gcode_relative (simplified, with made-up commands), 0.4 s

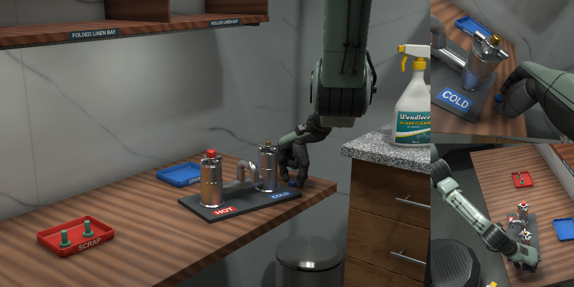R 353 -525 21, 0 0 -100, 88 -48 0, 19, tips 20 29 149, 20 83 150, 8 53 89, -13 49 80. Camera -122 720 517, 48 -83 -29, -87 -49 -1

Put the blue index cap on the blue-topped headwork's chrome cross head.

G91 G1 X-0.3 Y0.5 Z-1.4 A0.0 B0.0 C0.0 S16.2
M100 (thumb) 0.5 4.1 -0.2
M100 (index) 0.3 -2.3 0.1
